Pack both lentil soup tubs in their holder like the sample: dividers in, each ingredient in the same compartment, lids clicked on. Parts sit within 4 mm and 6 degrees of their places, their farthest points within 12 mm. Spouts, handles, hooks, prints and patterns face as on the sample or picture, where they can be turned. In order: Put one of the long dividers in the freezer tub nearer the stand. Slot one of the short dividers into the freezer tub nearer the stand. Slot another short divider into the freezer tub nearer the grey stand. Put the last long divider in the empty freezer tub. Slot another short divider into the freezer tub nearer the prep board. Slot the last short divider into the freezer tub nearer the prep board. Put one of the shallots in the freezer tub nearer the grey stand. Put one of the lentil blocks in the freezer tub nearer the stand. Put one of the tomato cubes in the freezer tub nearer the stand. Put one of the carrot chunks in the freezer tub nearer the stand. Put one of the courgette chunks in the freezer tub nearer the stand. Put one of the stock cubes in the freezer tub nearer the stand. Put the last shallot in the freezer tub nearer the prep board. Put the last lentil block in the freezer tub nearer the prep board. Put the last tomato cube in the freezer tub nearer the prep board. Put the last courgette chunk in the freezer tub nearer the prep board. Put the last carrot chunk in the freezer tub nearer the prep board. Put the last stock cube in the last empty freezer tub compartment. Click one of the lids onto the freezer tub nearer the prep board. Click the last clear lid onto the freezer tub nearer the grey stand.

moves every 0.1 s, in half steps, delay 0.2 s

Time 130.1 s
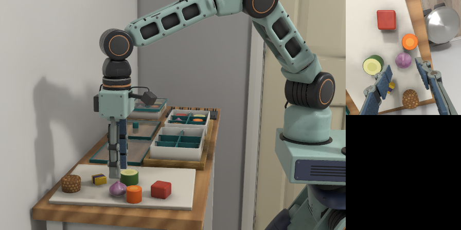C514 R468590504500600500487500401054e547493532

R500534500
R500534500
R500532500
R500526500
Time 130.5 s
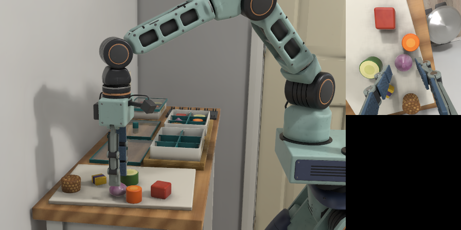C514 R468597504500600500487500401054e546495531

R500514500
hold
R500498500500500500500
R500500500500500500483
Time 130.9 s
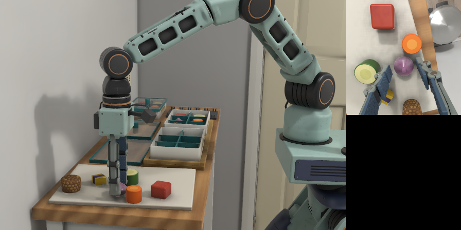C514 R468600504500600500487500401054e545496530

hold
hold
hold
R500500500500500500490
R500500500500500500490
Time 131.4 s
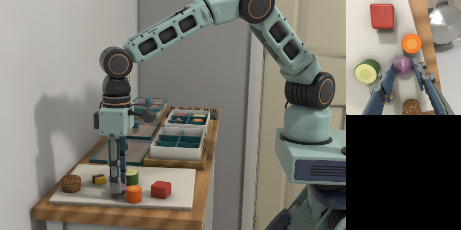C514 R468600504500600500487500401039e545496530

R500500500500500500490
hold
hold
hold
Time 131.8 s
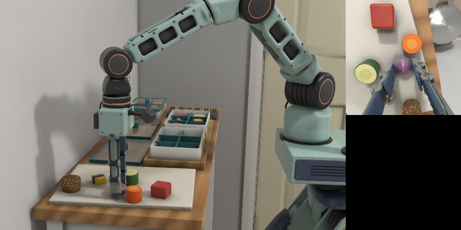C514 R468600504500600500487500401036e545496530

R499470498500500500504
R501440502
R507418515
R511418534
